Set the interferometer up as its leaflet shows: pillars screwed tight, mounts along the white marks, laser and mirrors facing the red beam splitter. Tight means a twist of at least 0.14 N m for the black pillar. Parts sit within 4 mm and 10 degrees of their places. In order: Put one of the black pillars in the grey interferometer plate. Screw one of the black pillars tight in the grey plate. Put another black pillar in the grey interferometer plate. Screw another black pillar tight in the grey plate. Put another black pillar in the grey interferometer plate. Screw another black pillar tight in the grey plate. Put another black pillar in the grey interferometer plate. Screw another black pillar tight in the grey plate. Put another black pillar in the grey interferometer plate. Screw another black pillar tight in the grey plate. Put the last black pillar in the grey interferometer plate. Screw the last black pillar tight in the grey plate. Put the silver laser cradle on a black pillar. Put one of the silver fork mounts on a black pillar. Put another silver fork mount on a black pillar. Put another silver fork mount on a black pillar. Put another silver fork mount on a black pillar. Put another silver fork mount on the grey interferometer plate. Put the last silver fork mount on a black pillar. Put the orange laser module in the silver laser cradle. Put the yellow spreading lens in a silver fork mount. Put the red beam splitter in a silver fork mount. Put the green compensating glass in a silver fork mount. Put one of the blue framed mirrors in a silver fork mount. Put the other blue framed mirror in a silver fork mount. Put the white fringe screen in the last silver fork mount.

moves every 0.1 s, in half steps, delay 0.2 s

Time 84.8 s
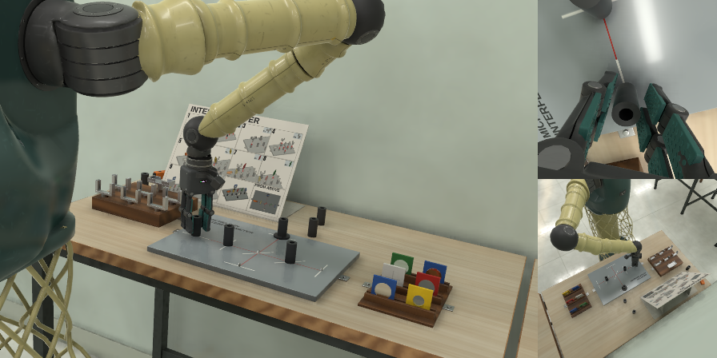C516 R466636616500600500426500433034e542499568

R498498501499396498500
R497498499499396498500
R500498500500398500500
R500500500500398500500e481478513
R500500500500396500500
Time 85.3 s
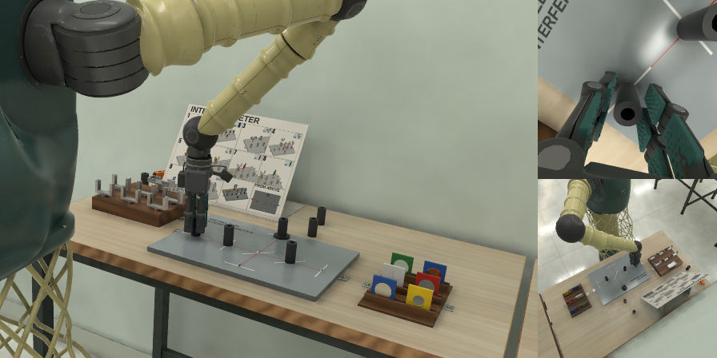C516 R465636616500600500516500401034e533487576

R500498500500396500500
R500498500499396498500e474476518
R498500501499396498500
R500500500500398500500
R500498500498438501478
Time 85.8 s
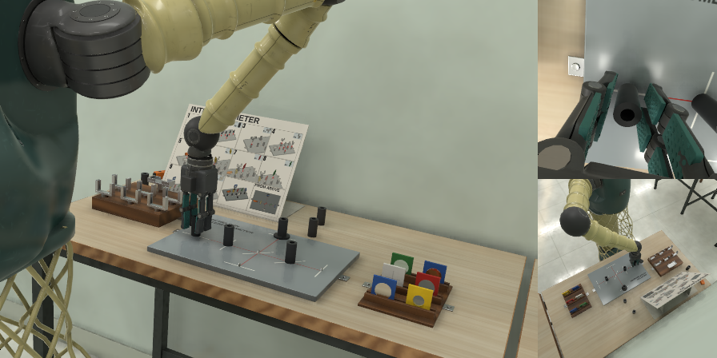C516 R466636616500600501592500460034e527481580

R500500500498520501500e509506495
R498500501500582500500
R498500501500602500500e526524484
R498500501500604500500
R498500501500604500500
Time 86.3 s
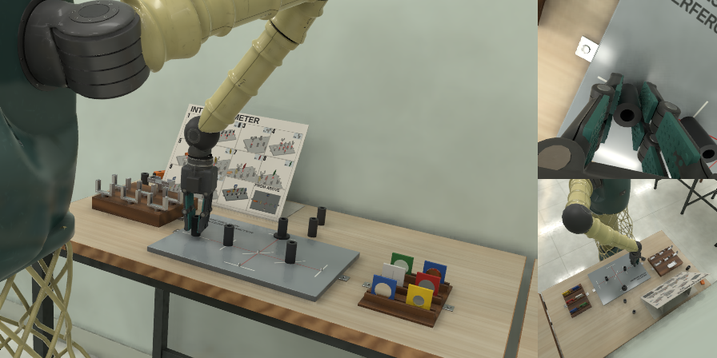C516 R466636616500600500591500458022e528482579

R498500501500604500500e526528482
R497500499500604500500
R497500499500604500500
R497500499500604500500e525528481
R497500499500602500500
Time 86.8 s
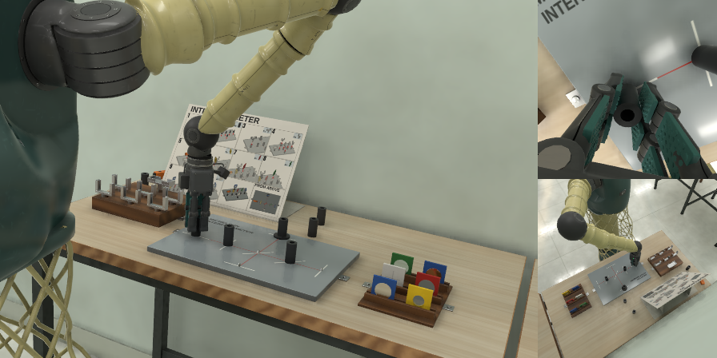C516 R466636616500600500514500401021e534489575

R497500499501604502500
R497500499502604499500
R497500499500602500500
R497500499500604500500e521530482
R496500499500604500500
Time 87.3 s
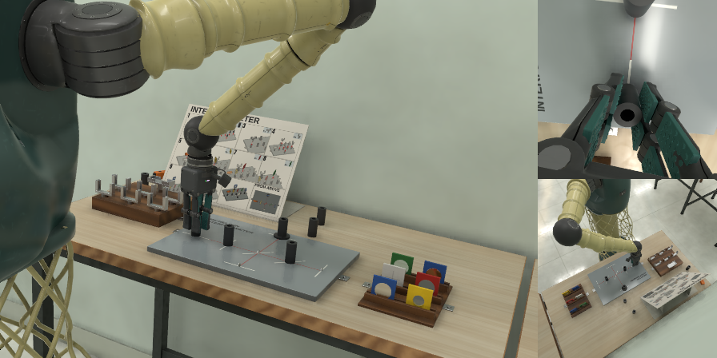C516 R466636616500600500424500434021e540495570

R497500499501604502500
R496500499501604502500
R496500499500604500500e516532484
R496500499500604500500
R496500499501604502500
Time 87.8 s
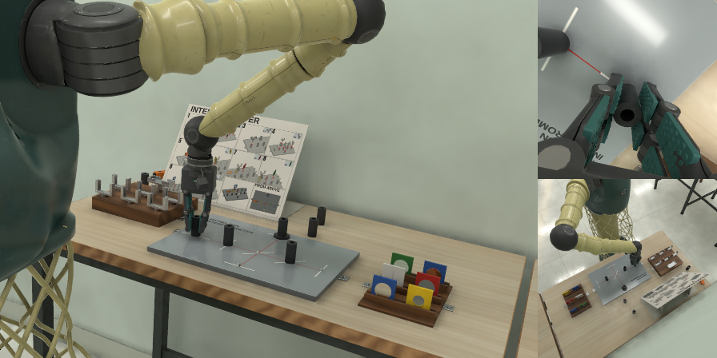C516 R466636616500600500402500519021e543501567

R496500499501602502500
R496500499500602500500
R496500499500604500500e514528485
R496500499500604500500
R496500499501590502500
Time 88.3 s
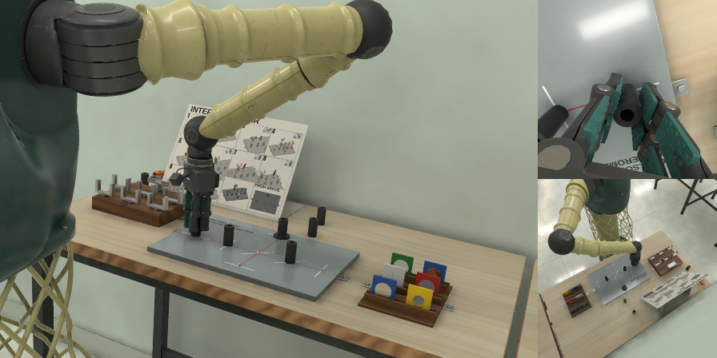C516 R466636616500600500462500592021e547508563

R496500499501552502500
hold
hold
R496500499500454500514
R496500499500410500513
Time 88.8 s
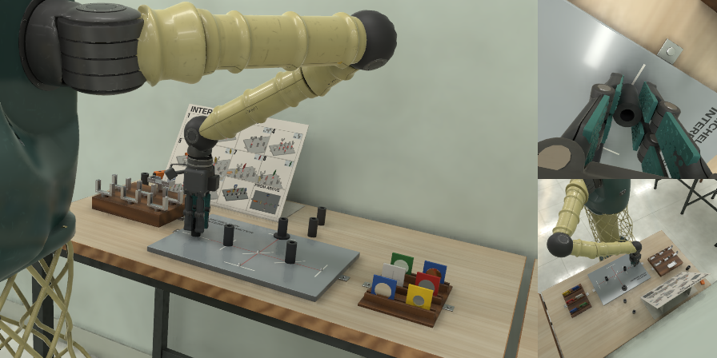C516 R466636616500600500524500597021e549512560

R496500499500396500500e491480512
R498500501500396500500
R500500500500396500500
R502498499500396500500
R500498500500396500500
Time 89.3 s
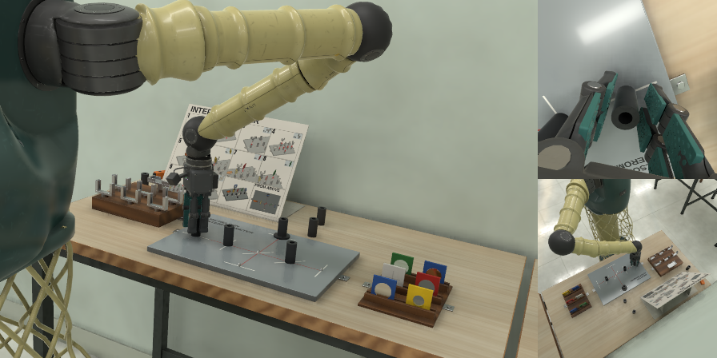C516 R465637616500600500444500583035e546506564

R498498501500396500500e488478513
R500500500500396500500
R500500500500396500500
R500498500500398500500e465446532
R498498501500398500500
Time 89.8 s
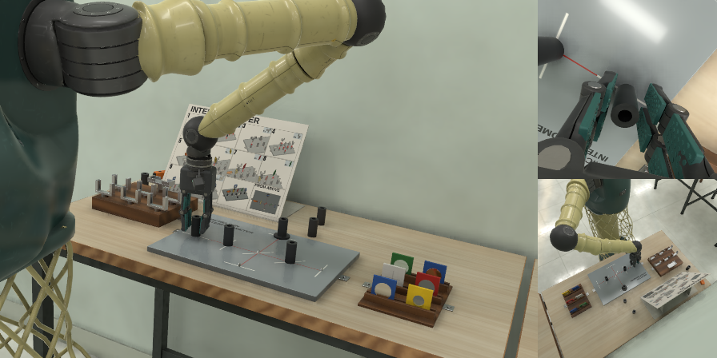C516 R466637616500600501400500498035e542499568

R498498501499396498500
R499500498497396499500
R502498499498396501500
R503498501500396500500
R498500501500396500500
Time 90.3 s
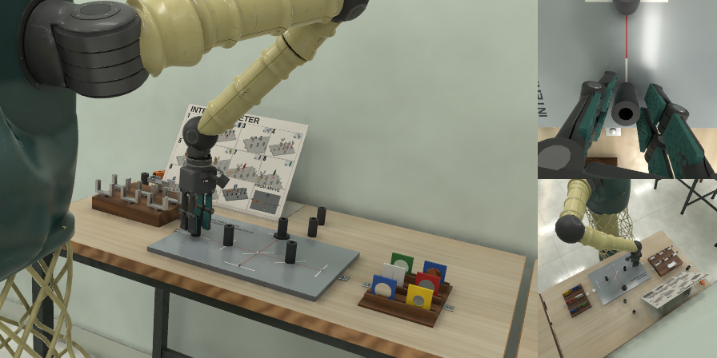C516 R466637616500600500447500415035e534488575

R498498501500396500500
R498498501500396500500
R500500500500398500500
R500500500499398498500
R500498500500396500500e476480515
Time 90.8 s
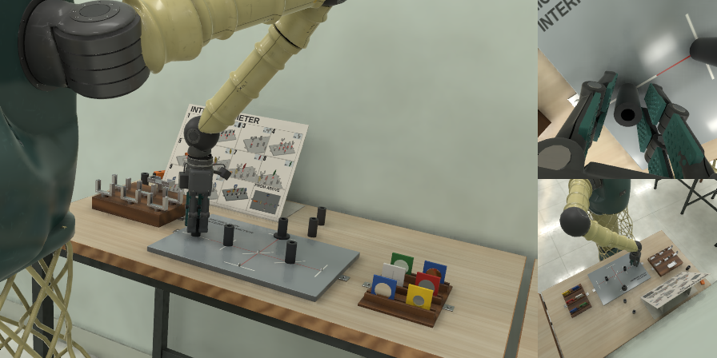C516 R465636616499600500543500410035e527481580

R499498498500396500500
R500500500500396500500
R500500500499402498477e474482516
R498498501500468500500
R497500499500552500500
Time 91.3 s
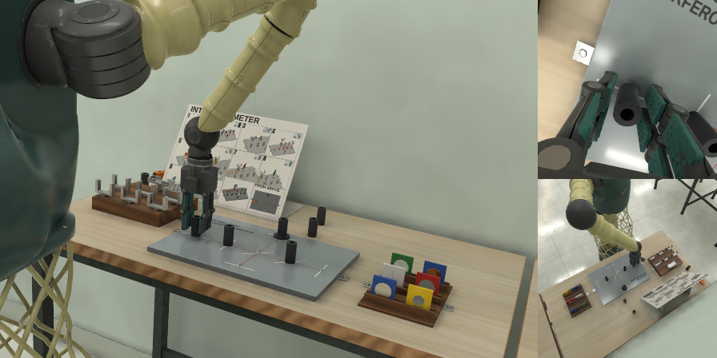C516 R466637616499600500597501477034e521476584

R499500498500594500500
R499500498500604500500
R497500499500606500500
R497500499500606500500e531526480
R497500499500604500500
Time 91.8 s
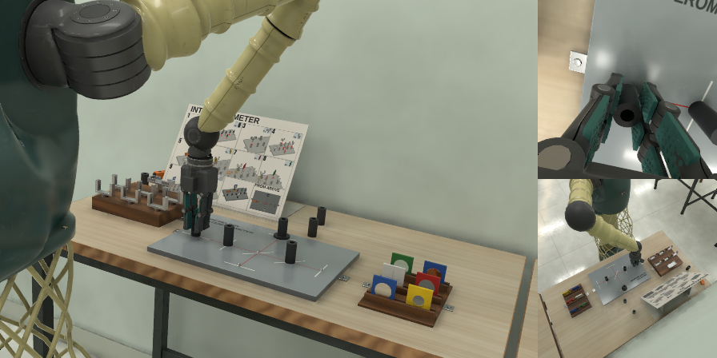C516 R466636616500600500582500443021e524479582

R497500499500604500500
R497500499500604500500
R497500499500604500500
R497500499500604500500e527528482
R496500499500606500500
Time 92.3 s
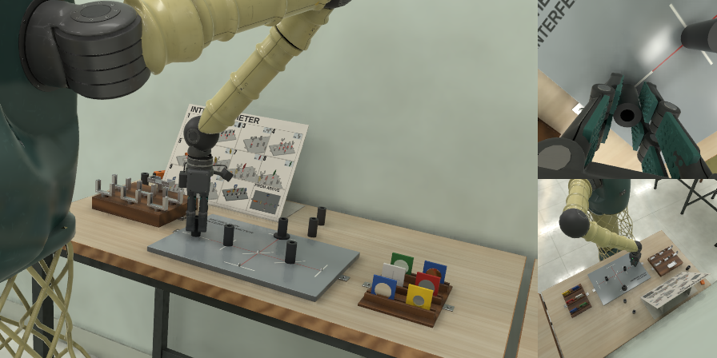C516 R466636616500600500496500400021e531485577

R496500499500604500500
R496500501500604500500
R496500501502604499500e523528481
R496500501502604499500
R496500501500604500500
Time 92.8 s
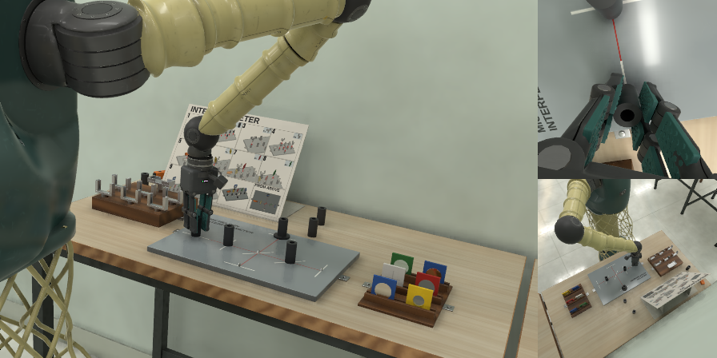C516 R466636616500600500414500449021e537491573

R496500501500604500500
R496500501502604499500
R496500501502604499500e519530483
R496500501500604500500
R496500501500604500500
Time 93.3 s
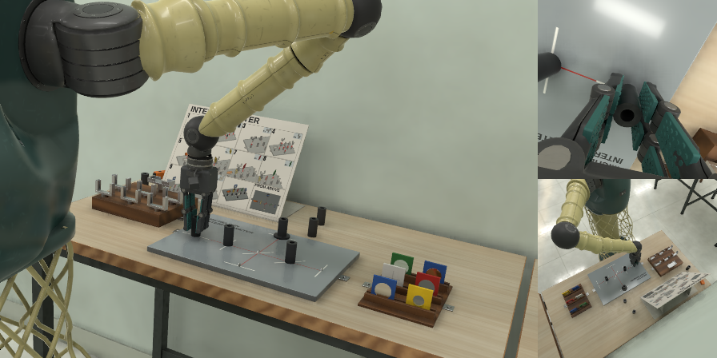C516 R466636616500600500411500545021e542498568

R496500501500604500500
R496500501500604500500
R498500501500604500500
R498500501501576502500
R497500499500534500500
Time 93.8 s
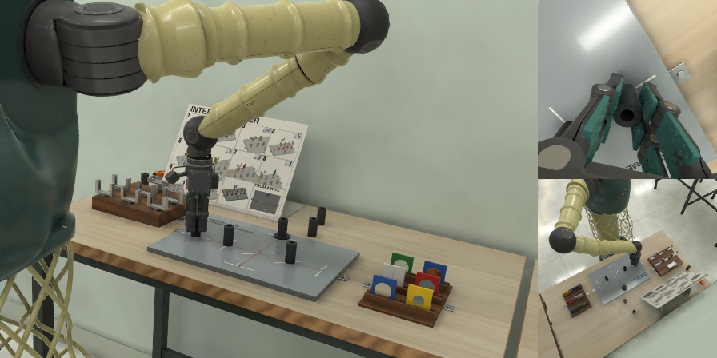C516 R466637616500600500489500599021e546505564

hold
hold
R497500499500454500515e497498503
R497500499501410502513
R498498501500396500500
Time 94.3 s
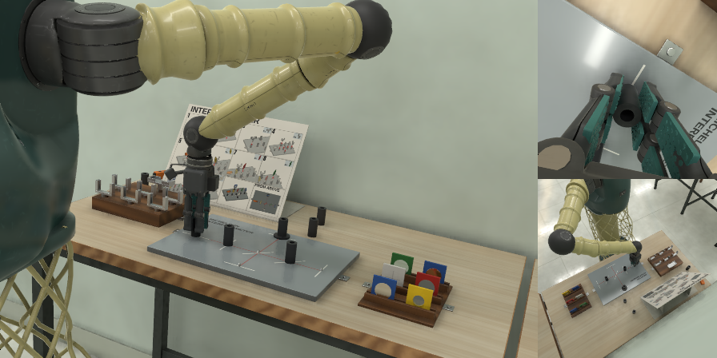C516 R466637616500600500519500598022e547507563

R501498502500396500500
R498500501500398500500
R499500498500398500500
R500498500500396500500
R500498500500396500500e486478514
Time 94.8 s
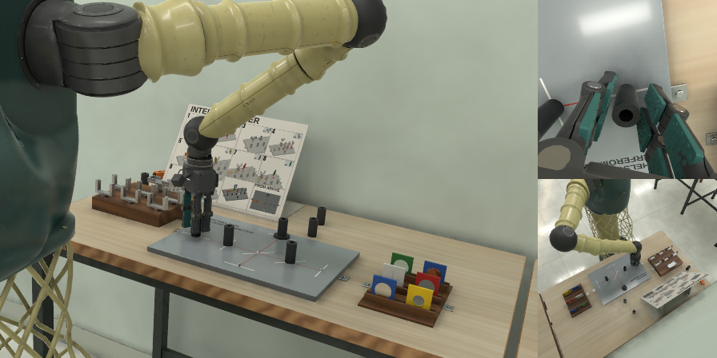C516 R466637616500600500436500577035e544502566

R498498501500396500500
R500500500500398500500
R500500500500396500500
R500498500500396500500e480478516
R500498500500396500500
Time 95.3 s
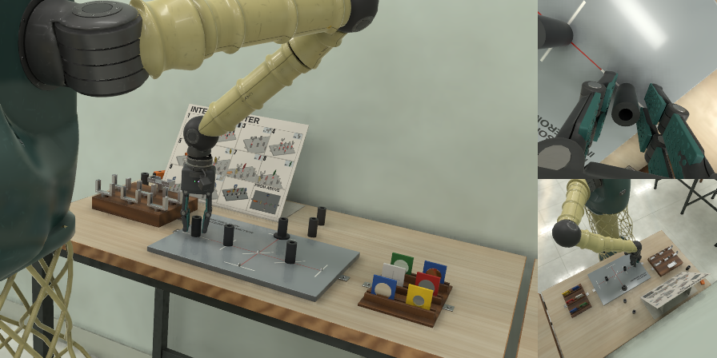C516 R466637616500600500402500478035e538493572

R500500500500396500500
R500498500500398500500
R498498501499398498500e480480516
R500500500499396498500
R500500500500396500500
